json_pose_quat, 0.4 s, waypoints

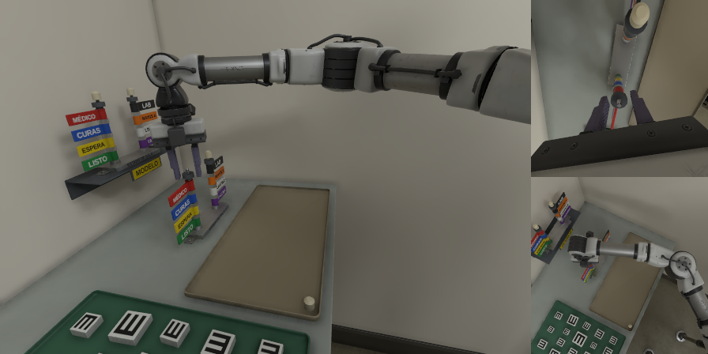R 821 259 168, 0 -3 -100, -50 -87 3, 38. Camera 256 467 381, 73 -57 -38, -63 -78 -5
{"arm": {"position": [0.821, 0.259, 0.168], "rotation": [0.015, 0.966, -0.258, 0.003], "gripper": 0.038}}

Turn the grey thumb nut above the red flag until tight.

{"arm": {"position": [0.822, 0.259, 0.168], "rotation": [0.017, 0.981, 0.195, 0.004]}}
